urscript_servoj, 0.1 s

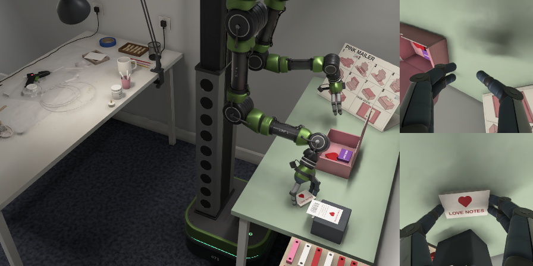R joints 3 -7 97 -38 -100 -65, 409 -312 818, 13 -5 -99, 49 87 2, 80, tips 0 -50 145, 12 47 146, -12 47 146. L joints 9 -21 121 -14 -81 -88, 405 235 895, 36 -39 -85, 1 91 -42, 37, tips 0 28 145, 12 -26 147, -12 -27 147. Torso joints 714. Base. Camera 598 -1575 2052, -37 71 -60, 89 46 0
servoj([0.0578, -0.1250, 1.6973, -0.6653, -1.7496, -1.1258]) # right
rq_move(94) # right
set_thumb([0.000, -0.050, 0.145]) # right
set_index([0.012, 0.047, 0.146]) # right
set_middle([-0.012, 0.047, 0.146]) # right
servoj([0.1520, -0.3613, 2.1089, -0.2428, -1.4185, -1.5343]) # left
rq_move(180) # left
set_thumb([0.000, 0.028, 0.145]) # left
set_index([0.012, -0.026, 0.147]) # left
set_middle([-0.012, -0.027, 0.147]) # left
set_torso([0.714])
set_base([0.000, 0.000, 0.0000])

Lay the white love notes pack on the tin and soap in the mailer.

servoj([0.0539, -0.1277, 1.7259, -0.6689, -1.7731, -1.1401]) # right
rq_move(124) # right
set_thumb([0.000, -0.040, 0.145]) # right
set_index([0.012, 0.038, 0.146]) # right
set_middle([-0.012, 0.039, 0.146]) # right
set_thumb([0.000, 0.028, 0.146]) # left
set_index([0.012, -0.027, 0.147]) # left
